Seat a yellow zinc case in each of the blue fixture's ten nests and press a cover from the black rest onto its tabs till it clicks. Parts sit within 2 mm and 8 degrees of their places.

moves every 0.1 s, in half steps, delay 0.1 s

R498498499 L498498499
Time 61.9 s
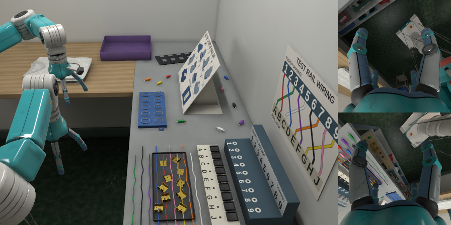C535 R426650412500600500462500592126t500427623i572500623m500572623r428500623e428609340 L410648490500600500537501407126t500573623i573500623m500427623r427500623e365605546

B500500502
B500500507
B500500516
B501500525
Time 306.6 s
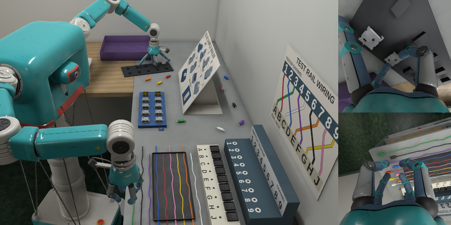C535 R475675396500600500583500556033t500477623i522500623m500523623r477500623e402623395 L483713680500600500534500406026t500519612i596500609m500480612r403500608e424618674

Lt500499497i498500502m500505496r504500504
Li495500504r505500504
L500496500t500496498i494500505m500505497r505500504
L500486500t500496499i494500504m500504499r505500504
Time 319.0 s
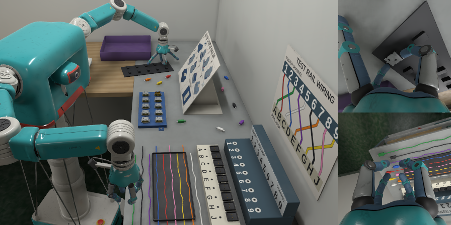C535 R475675396500600500583500556033t500477623i522500623m500523623r477500623e402624395 L496713684500600500533500406034t500523611i596500608m500476611r404500608e433626671

Lt500495500m500505500
Lt500496500m500505500
Lm500505500
Lt500500499i499500501m500503498r501500501
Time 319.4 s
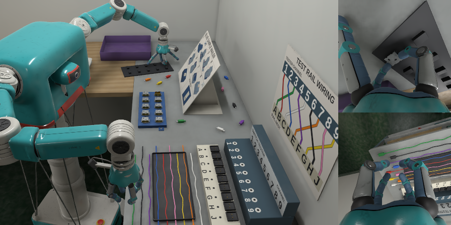C535 R475675396500600500583500556033t500477623i522500623m500523623r477500623e402624395 L496713684500600500533500406025t500519612i596500608m500480612r404500608e433626671

Lt500498497i496500503m500506496r503500503
Li495500504m500505496r505500504
L499498502t500496498i495500504m500505498r505500504
L499486502i495500504r505500504
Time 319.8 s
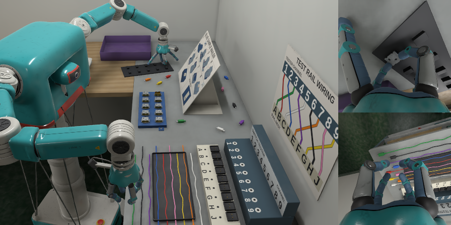C535 R475675396500600500583500556033t500477623i522500623m500523623r477500623e402624395 L496713684500600500533500406024t500519611i592500612m500482610r408500612e433626671

L498472496500498500500i495500504r505500504
L497458479500484500500i494500504r506500504
L497454454499470502500
L493468421499462502500i496500503m500506497r505500503
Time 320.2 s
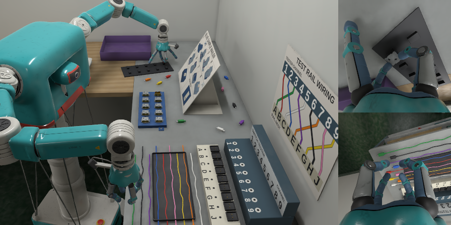C535 R475675396500600500583500556033t500477623i522500623m500523623r477500623e402624395 L496707681500600500541500409023t500519611i586500616m500482611r414500616e431623672

L490486394500456500500i496500502r506500503
L490494380500452500500
L489496377499450502500i499500500r504500502
L489498374499450502500i498500501
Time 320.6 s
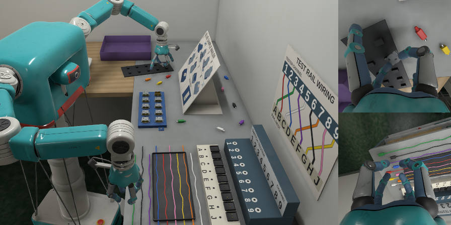C535 R475675396500600500583500556033t500477623i522500623m500523623r477500623e402624395 L494704654500600500572500431023t500519611i581500619m500482611r420500619e431619671

L491498373500450500500
L490498375500448500500
L490498375499448502500e546520475
L489496374497450501500e555522465
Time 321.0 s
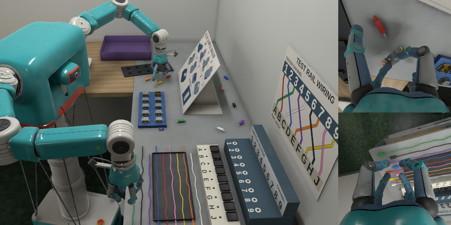C535 R475675396500600500583500556033t500477623i522500623m500523623r477500623e402624395 L493704629500600500591500458023t500519611i580500620m500482611r421500620e437622669

L489498377500450500500e560526458
L490498382500452500500
L492498391498456499500
L490502411499464502500
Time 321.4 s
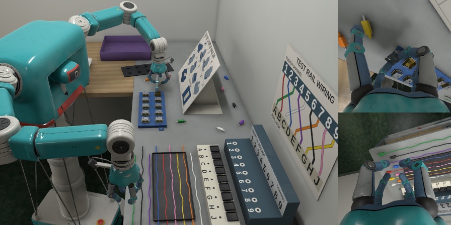C535 R475675396500600500583500556033t500477623i522500623m500523623r477500623e402623395 L491704599500600500600500497023t500519611i580500620m500482611r421500620e452630657

L493504432499472502500
L497508462500484500500
L497510486
L497506498
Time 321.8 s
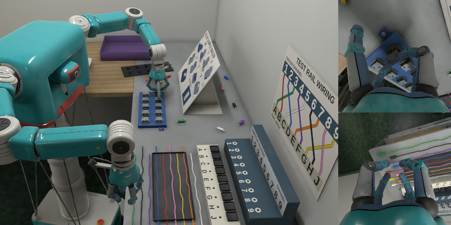C535 R475675396500600500583500556033t500477623i522500623m500523623r477500623e402623395 L491706590500600500599500510023t500519611i580500620m500482611r421500620e457634651

hold
hold
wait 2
L500500500
L500504500500502500500
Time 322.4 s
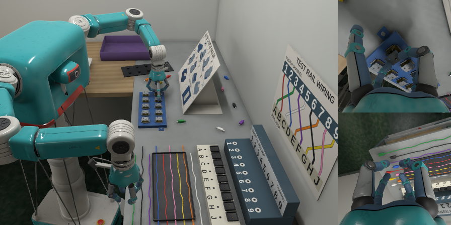C535 R475675396500600500583500556033t500477623i522500623m500523623r477500623e402623395 L491707590500600500599500510023t500519611i580500620m500482611r421500620e457634651

L500506500
L500506500
L497506501
L497506501
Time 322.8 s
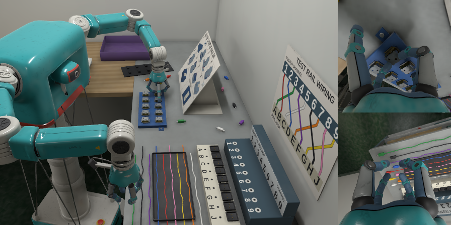C535 R475675396500600500583500556033t500477623i522500623m500523623r477500623e402623395 L491709589499600500600501509023t500519611i580500620m500482611r421500620e458635651

L497504501
L497502501
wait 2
L497500501
hold
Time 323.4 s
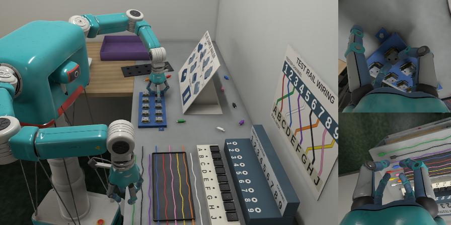C535 R475675396500600500583500556033t500477623i522500623m500523623r477500623e402623395 L491710589500600500600500509023t500519611i580500620m500482611r421500620e458636651

hold
Lt500498499m500503499
L497498501t500499500m500501500
Lt500502500m500498500
Lt500503500m500497500
Lt500505500m500495500
Lt500506500i505500497m500493500r495500497
Li510500494m500494500r490500494
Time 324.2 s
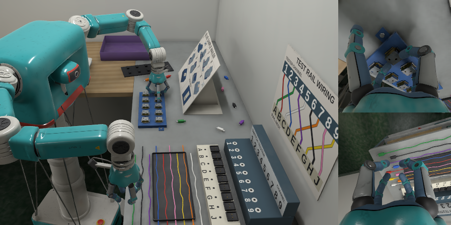C535 R475675396500600500583500556033t500477623i522500623m500523623r477500623e402623395 L490710590499600500600501509031t500523611i580500620m500479611r421500620e458636651

Li511500493r489500493
Li510500492r491500494
Li507500494r493500495
L500494500i505500496
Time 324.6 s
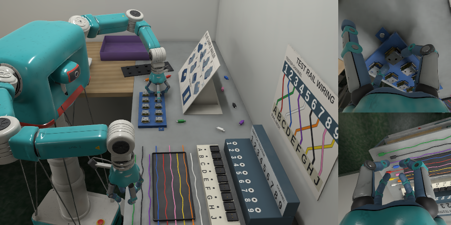C535 R475675396500600500583500556033t500477623i522500623m500523623r477500623e402623395 L490710590499600500600501509039t500527611i592500612m500474611r410500613e458636651

L503490499r496500497
L513490502501502498500i502500499r495500496
L528492505501504498500
L530498506500506500500
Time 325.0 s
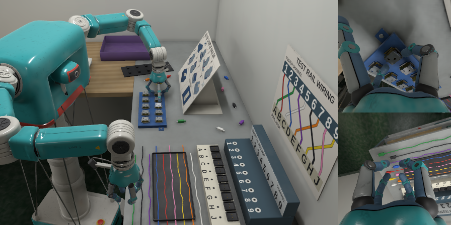C535 R475675396500600500583500556033t500477623i522500623m500523623r477500623e402623395 L493708590500600500600500508040t500527611i596500608m500474611r404500609e458635650

L521506505500506500500
L511514502i501500499
L503522502
L501524503m500499502
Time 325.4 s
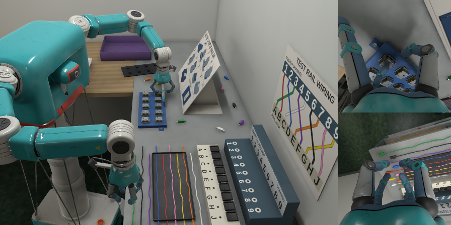C535 R475675396500600500583500556033t500477623i522500623m500523623r477500623e402623395 L497710590500600500600500505039t500527611i595500609m500474609r403500608e459636649

L501520503
Lm500497506
Lm500497508
Lm500496508
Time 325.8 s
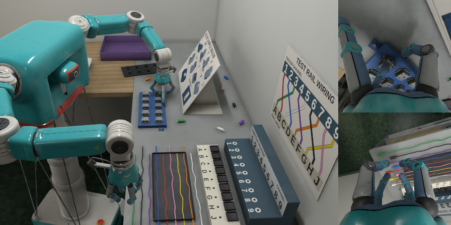C535 R474675396500600500583500556033t500477623i522500623m500523623r477500623e402623395 L497711590499600500600501505038t500527611i595500609m500475606r403500608e459637649

L501512503t500499500i501500499m500496506
L501504503t500496499i499500500m500499504r502500502
L501496503t500495498i497500503m500501502r505500504
L501490503499500497500i495500504m500502502r505500505
L497482505t500498499i496500503r505500504
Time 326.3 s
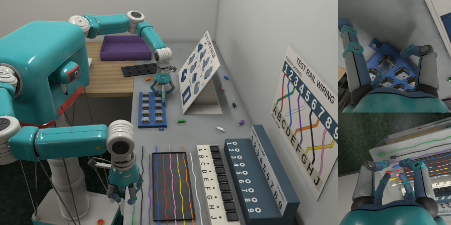C535 R475675396500600500583500556033t500477623i522500623m500523623r477500623e402623395 L497710590499600500600501505034t500523610i592500612m500475609r406500611e459636649

L493476507t500499500i496500503m500503500r505500504
L482480519500510500500t500503502i506500494m500499502r495500496
L466486540500526500500i507500494r494500495
L450492560500540500500
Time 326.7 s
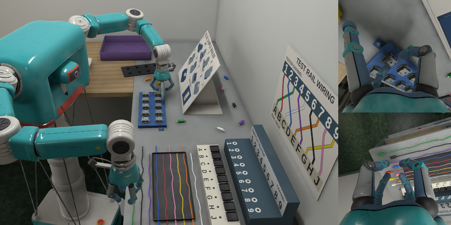C535 R475675396500600500583500556033t500477623i522500623m500523623r477500623e402623395 L495706594500600500600500499033t500523610i591500613m500477610r407500612e455633654

L437496578500550500500
L428498589500554500500
L426498592500554500500
L423498595500556500500
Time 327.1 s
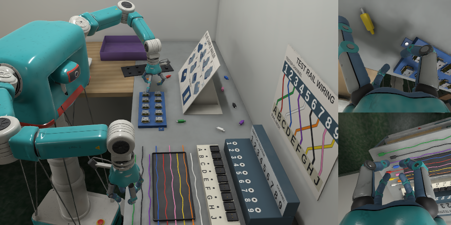C535 R475675396500600500583500556033t500477623i522500623m500523623r477500623e402623395 L480706611500600500592500462036t500524611i596500609m500476611r404500609e438624668

L423498595500558500500
L422498594500558500500
L422498594500558500500
L427498590500556500500e415438505
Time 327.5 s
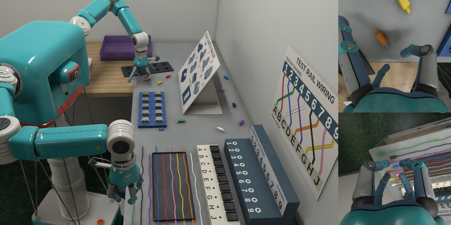C535 R475675396500600500583500556033t500477623i522500623m500523623r477500623e402623395 L463706632500600499568499426036t500525611i596500609m500476611r404500609e418609674

L433498585500552500500
L443500573500546500500
L452502560502538501500
L468506541502524501500
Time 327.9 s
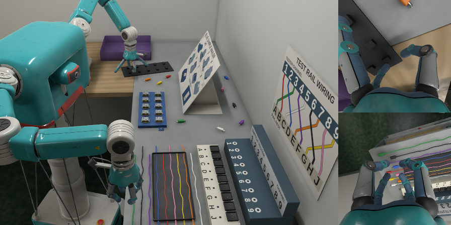C535 R475675396500600500583500556033t500477623i522500623m500523623r477500623e402624395 L449706649500600499536499407036t500525611i596500609m500476611r404500609e404599673

L484510520500510500500
L496508507
L499502502
hold
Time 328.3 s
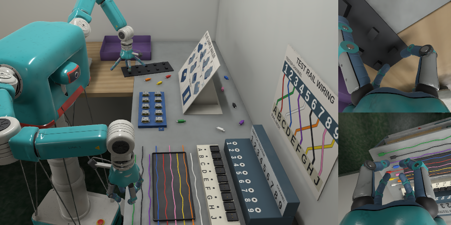C535 R475675396500600500583500556033t500477623i522500623m500523623r477500623e402624395 L446708653500600499529499404036t500525611i596500609m500476611r404500609e404598672

hold
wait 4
L500500500
hold
L500498500
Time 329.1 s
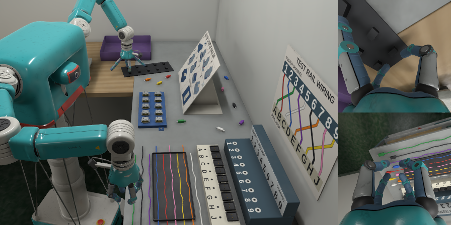C535 R475675396500600500583500556033t500477623i522500623m500523623r477500623e402624395 L446708653500600499529500404036t500525611i596500609m500476611r404500609e404598672

hold
hold
L504502501
L512510501
L509516501
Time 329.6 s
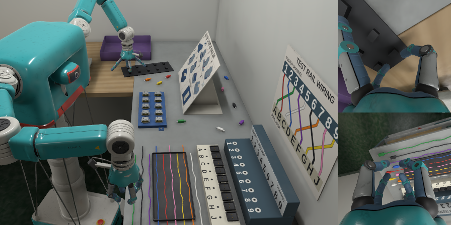C535 R475675396500600500583500556033t500477623i522500623m500523623r477500623e402624395 L447710653500600499529500404036t500525611i596500609m500476611r404500609e406600673

L502520501
L497518501501500498500
L497512501
hold
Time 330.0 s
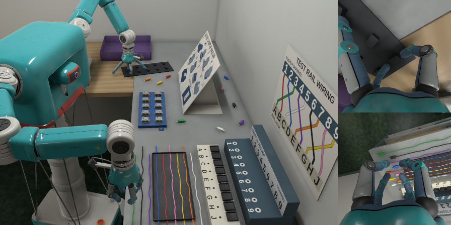C535 R475675396500600500583500556033t500477623i522500623m500523623r477500623e402624395 L447714653500600500529500404036t500525611i596500609m500476611r404500609e408602674

L500500500
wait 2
Lt500495500m500504500
Lt500487500m500512500
Lm500512500
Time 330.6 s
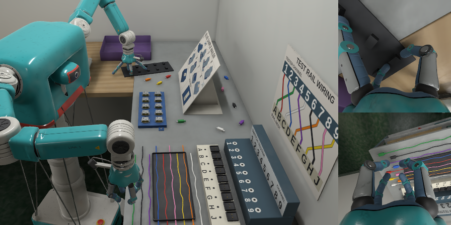C535 R475675396500600500583500556033t500477623i522500623m500523623r477500623e402624395 L448714653500600500529500404031t500522611i596500609m500477611r404500609e408603674

Lt500500499m500502499
Lt500499497i498500502m500505495r501500501
Lt500495494i495500504m500511491r504500503
L502498501t500492494m500514490r506500505
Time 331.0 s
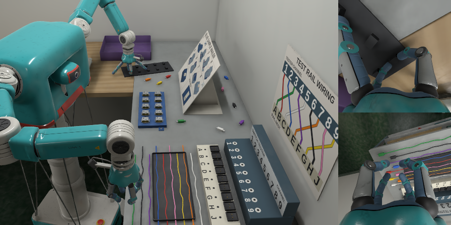C535 R475675396500600500583500556033t500477623i522500623m500523623r477500623e402624395 L448714653500600500529500404019t500516610i595500610m500483610r404500609e408603674

L513496506i495500504m500512493r505500504
L527496511t500492495i495500504m500513492r505500504
L540498515i494500504r505500504
L553498519t500491495i494500504r506500504
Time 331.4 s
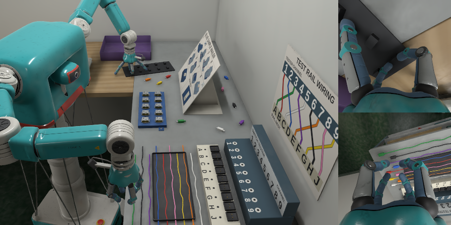C535 R475675396500600500583500556033t500477623i522500623m500523623r477500623e402624395 L451714655500600500529500404018t500516610i589500615m500484610r411500614e410604674

L559498520500502500500i494500504
L560498521i494500503
L560500521i494500503r504500502
L556500521
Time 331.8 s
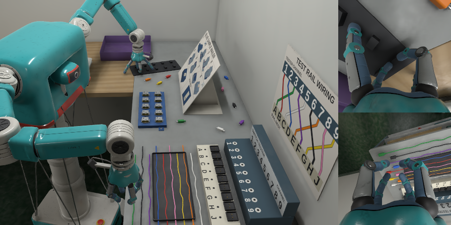C535 R475675396500600500583500556033t500477623i522500623m500523623r477500623e402624395 L462714659500600500528500404018t500515610i582500619m500484610r416500618e414608674

L556500521i494500503m500514492r504500502
L558500522r504500502
L558500522
L556500521r504500502
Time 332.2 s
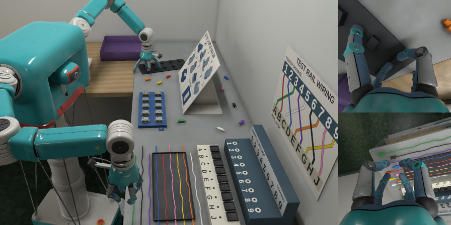C535 R475675396500600500583500556033t500477623i522500623m500523623r477500623e402624395 L476714664500600500528500404018t500515610i579500620m500484610r421500620e422614674

L556500521
L555500523
L553500529
L550500534
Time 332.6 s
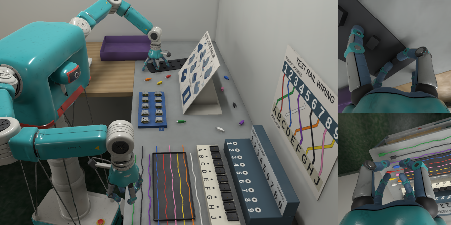C535 R475675396500600500583500556033t500477623i522500623m500523623r477500623e402624395 L488713669500600500528500404018t500515611i579500620m500484611r424500622e429620672

L540502541
L530502549
L520502557
L512502561
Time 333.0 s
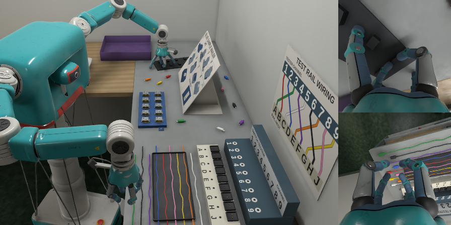C535 R475675396500600500583500556033t500477623i522500623m500523623r477500623e402624395 L497713678500600500528500404018t500516611i578500621m500485611r424500622e434625670

L505502564
L503502560
L499502548
L497502529
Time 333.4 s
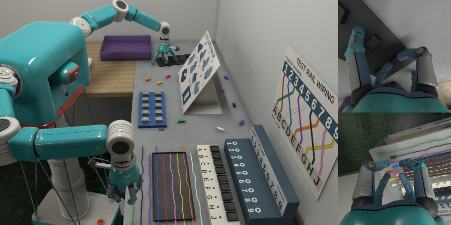C535 R475675396500600500583500556033t500477623i522500623m500523623r477500623e402624395 L498713689500600500528500404018t500516611i578500621m500485611r424500622e436629669

L496502517
hold
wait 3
L499498502500500500500
hold
